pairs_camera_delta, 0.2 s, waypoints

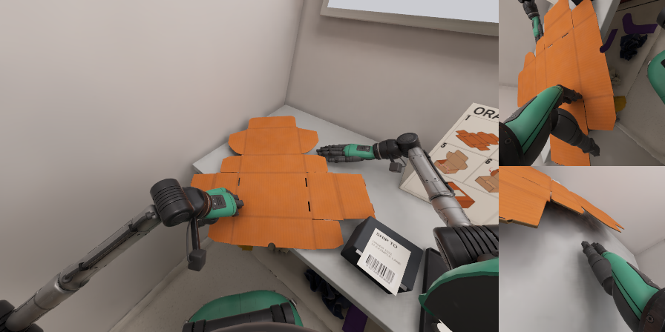R 368 8 682, -17 59 79, -84 -51 20, 29, tips 55 104 75, 27 143 96, 4 154 102, -17 144 98, -39 121 88. L -88 150 482, -27 50 82, -89 20 -42, 96, tips 15 12 123, 21 -102 125, 4 -106 125, -13 -107 122, -28 -104 102. Base. Head -9 40. Camera 1279, 2 -67 -74

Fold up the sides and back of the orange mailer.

R: position x=+0 y=+0 z=+0 grip=-1 thumb thumb_x=+0 thumb_y=+0 thumb_z=+1 middle middle_x=+1 middle_y=-1 middle_z=+0 ring ring_x=+0 ring_y=+0 ring_z=+0 little little_x=-1 little_y=+2 little_z=-3 | L: position x=-1 y=+1 z=+3 rotation rx=-0.8 ry=-1.0 rz=+0.4 thumb thumb_x=+0 thumb_y=+0 thumb_z=+0 index index_x=+0 index_y=-4 index_z=-2 middle middle_x=+0 middle_y=+0 middle_z=+1 | base forward=+0 left=+0 turn_left=+0.0 | head pan=+0.8 tilt=-1.0
